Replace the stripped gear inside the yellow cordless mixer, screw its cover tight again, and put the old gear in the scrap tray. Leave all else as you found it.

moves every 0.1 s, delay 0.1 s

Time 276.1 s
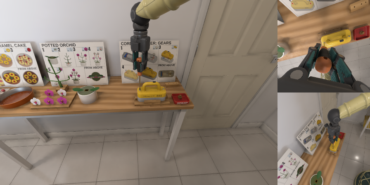C537 R505568399500600499566500425030e561472301

R499505501500558500500e457488483
R500505501500558499500e455491484
R500506501500558499500
R500505501500555499500
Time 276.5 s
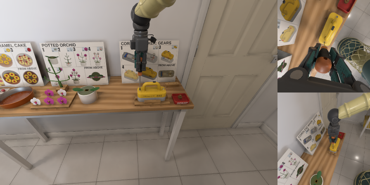C537 R505568399499600499497499400030e543468294

R499498501500536499500e476498491
R499491501500511499500e505499499
R500489501501480500500e528500507
R500493500501455500500e541503513
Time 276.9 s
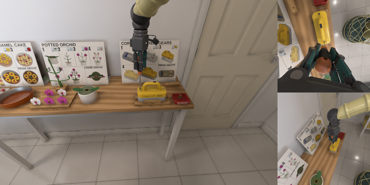C538 R505566399500600500461500408030e542467292

R499499499500443500500e544508517
R498500500500440500500
R499500499500441501500e543513518
R499499498500441501500
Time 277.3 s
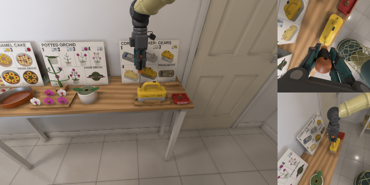C538 R504565399500600500543500410030e561471299

R500500499501446500500
R500500499501452500500
R499499498500453500500
R500499499500449500500
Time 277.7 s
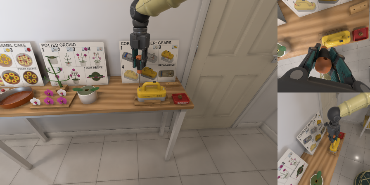C538 R504565398500600500594500466030e573477305

R501500500501443500500e529521517
R501500499501441500500
R501500498500441500500e528525518
R500500498500442500500
